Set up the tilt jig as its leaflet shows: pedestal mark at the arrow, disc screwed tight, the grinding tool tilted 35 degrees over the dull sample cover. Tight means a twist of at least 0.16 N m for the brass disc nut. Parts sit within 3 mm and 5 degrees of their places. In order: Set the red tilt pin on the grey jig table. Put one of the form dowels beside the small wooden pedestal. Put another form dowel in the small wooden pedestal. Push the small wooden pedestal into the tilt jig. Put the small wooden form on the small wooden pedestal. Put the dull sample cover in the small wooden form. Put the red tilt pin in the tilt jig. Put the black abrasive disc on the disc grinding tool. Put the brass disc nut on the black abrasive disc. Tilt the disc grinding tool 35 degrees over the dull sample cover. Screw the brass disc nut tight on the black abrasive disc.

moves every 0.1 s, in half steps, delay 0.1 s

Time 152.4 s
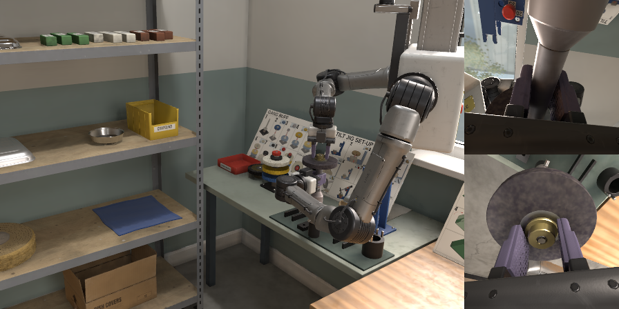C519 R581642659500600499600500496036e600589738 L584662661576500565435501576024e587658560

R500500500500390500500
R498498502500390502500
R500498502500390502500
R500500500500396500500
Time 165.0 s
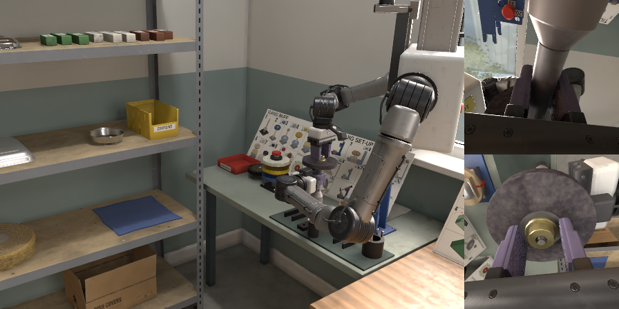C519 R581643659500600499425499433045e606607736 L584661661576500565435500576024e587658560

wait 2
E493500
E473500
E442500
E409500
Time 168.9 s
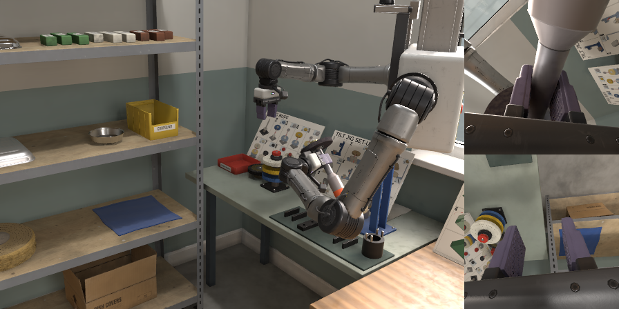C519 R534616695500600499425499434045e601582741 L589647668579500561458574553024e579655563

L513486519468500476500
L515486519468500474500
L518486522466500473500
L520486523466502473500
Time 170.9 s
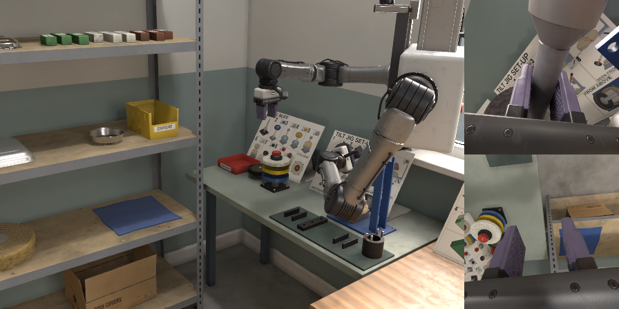C519 R534617695500600499425499434045e601582741 L627656702580501560530587460024e590656592

L504528501483500487500
L502514501488500490500
hold
hold
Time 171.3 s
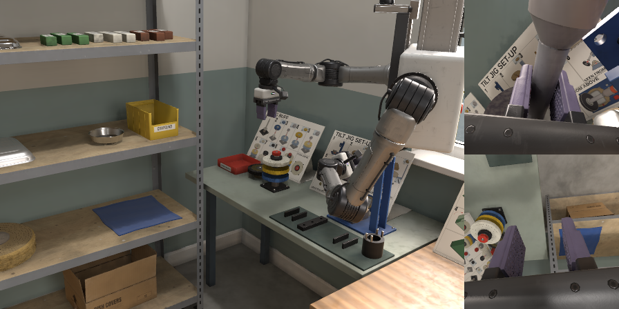C519 R534617695500600499425499434045e601582741 L628661702580501560533583455024e592657592

hold
L499496502493500494500
L499498502493502496500
L499506502488506498500
L500516500487512502500
L500522500487512502500
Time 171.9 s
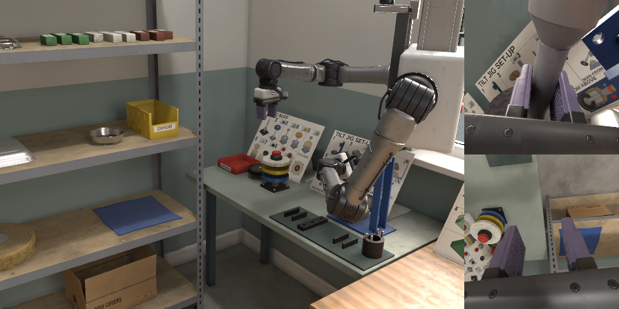C519 R534617695500600499425499434045e601582741 L628662702582504558531581451024e590655594

L500522500489508501500e486492512
L500514500e489494507
hold
hold
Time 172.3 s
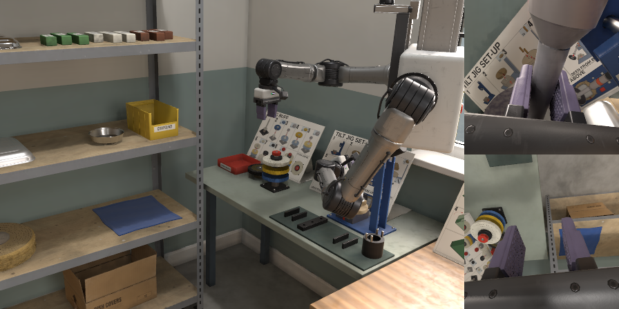C519 R534616695500600499425499434045e601582741 L628667702584508553526580447024e588654596

L499496502493500496500
hold
hold
hold
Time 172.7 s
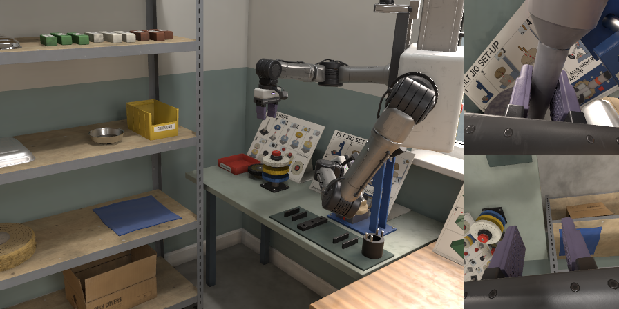C519 R534617695500600499425499434045e601582741 L628667702584509553526580446024e588654596

hold
hold
L501494502
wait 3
L498496501
L499500502497502497500
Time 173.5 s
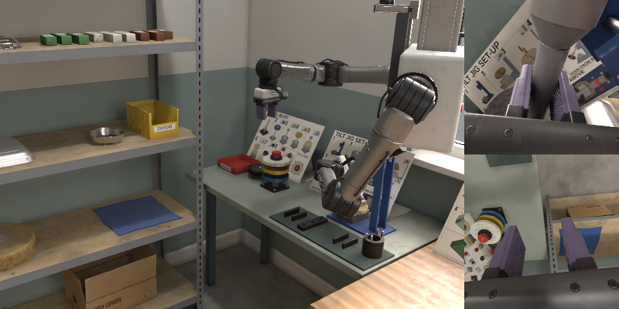C519 R534617695500600499425499434045e601582741 L628666702584509553526580446024e588654596

L500504500499502498500
L500508500
L500508500
L500508500
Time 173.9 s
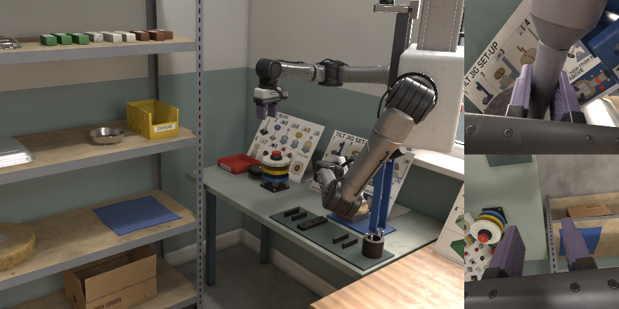C519 R534617695500600499425499434045e601582741 L628669702585509553525581447024e589654596

L499506502
L499506502
L499506502
L500508500
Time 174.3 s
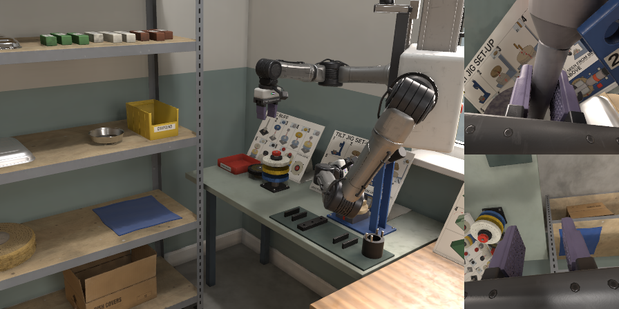C519 R534617695500600499425499434045e601582741 L628671702585509553525581447024e590654597

L500508500
L499506502
L499506502
L499506502
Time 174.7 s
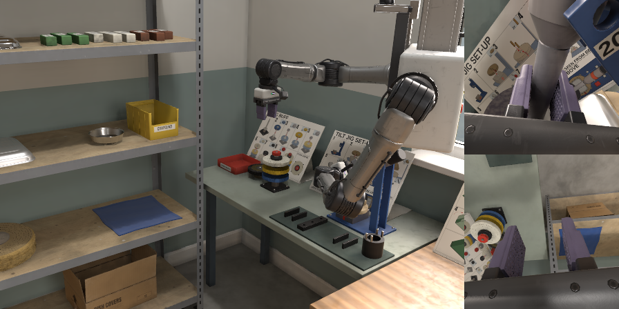C519 R534617695500600499425499434045e601582741 L628673702585509553525581447024e591655597

L500504500
hold
hold
L498500501494498498500
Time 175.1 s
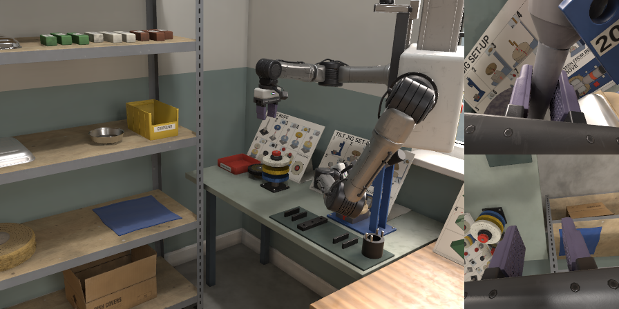C519 R534617695500600499425499434045e601582741 L628674702585508553526580446024e591655597

L498500501495498496500
hold
L498498501
hold
hold
L499496502
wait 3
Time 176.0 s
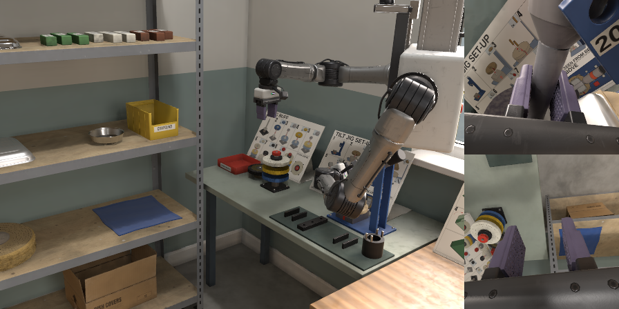C519 R534617695500600499425499434045e601582741 L628674702584508553526580446024e591655597

hold
hold
hold
hold
L499500502500500500526
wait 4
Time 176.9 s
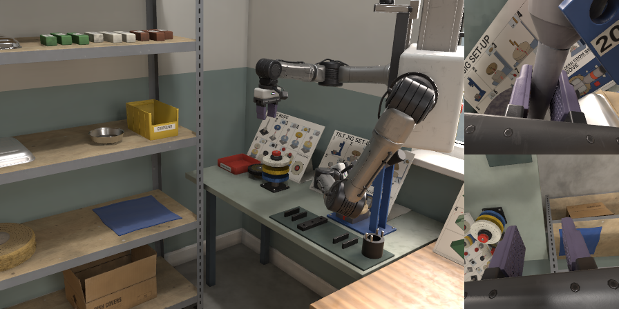C519 R534617695500600499425499434045e601582741 L628674702584508553526581447032e591655597

hold
hold
hold
hold
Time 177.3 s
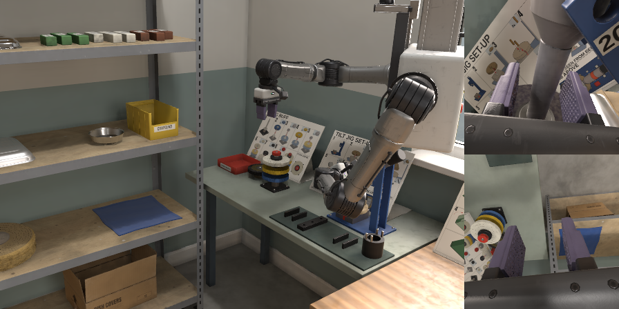C519 R534617695500600499425499434045e601582741 L628674702584508553526580446050e591655597

hold
hold
hold
L501500498
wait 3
L477498485
L456498472
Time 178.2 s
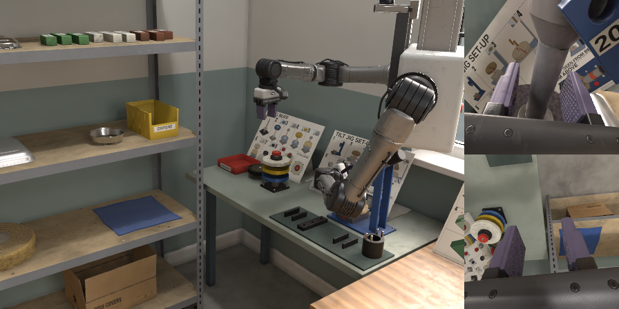C519 R534617695500600499425499434045e601582741 L628674701584508553526580446050e590655596

L440496463
L441490461
L438480456
L434470449
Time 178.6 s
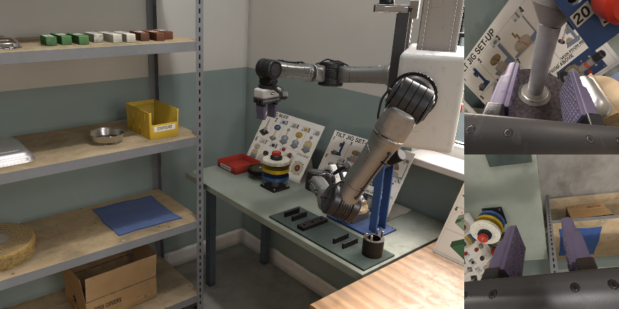C519 R534617695500600499425499434045e601582741 L616672694584508553526580447050e584655587

L428462441
L427458436e451484435
L429456437e450480437
L434456443500500500500
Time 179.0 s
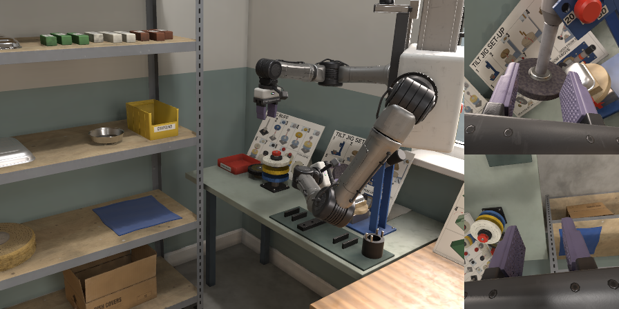C519 R534617695500600499425499434045e601582741 L602664681584509553526580446050e574652574

L449466455
L464478468
L482490484
hold
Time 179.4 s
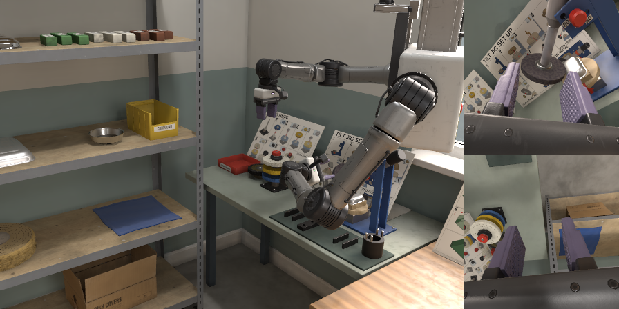C519 R534617695500600499425499434045e601582741 L592658672584509554526580446050e569649567

hold
hold
hold
hold
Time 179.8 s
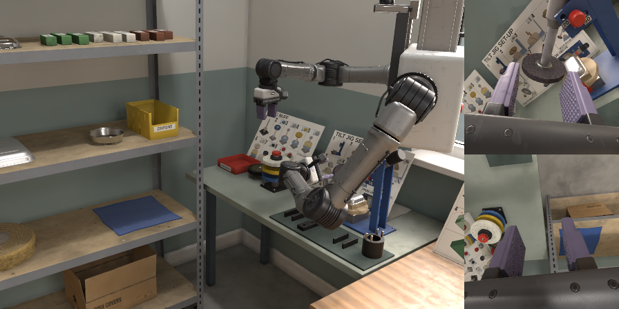C519 R534616695500600499425499434045e601582741 L591658672584509553526580446050e569649567

hold
hold
hold
L500498500
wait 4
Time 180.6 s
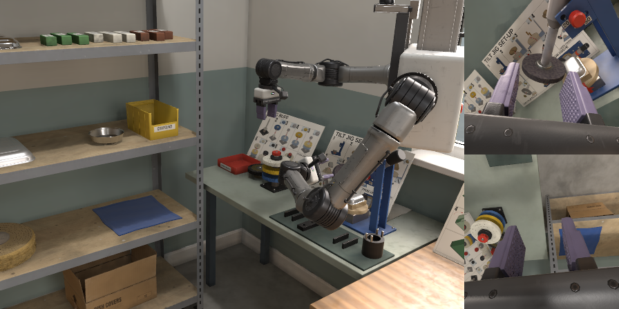C519 R534616695500600499425499434045e601582741 L591658672584509553526580446050e569649567

hold
hold
hold
hold
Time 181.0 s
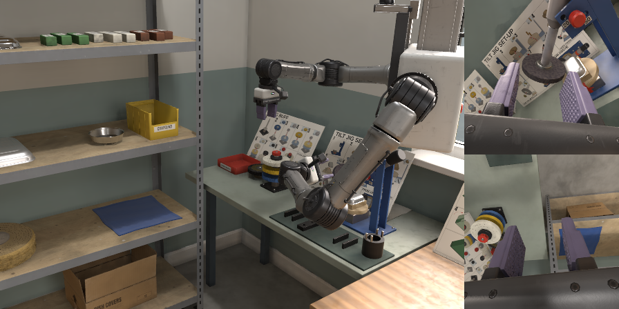C519 R534617695500600499425499434045e601582741 L591658672584509553526580446050e569649567

done
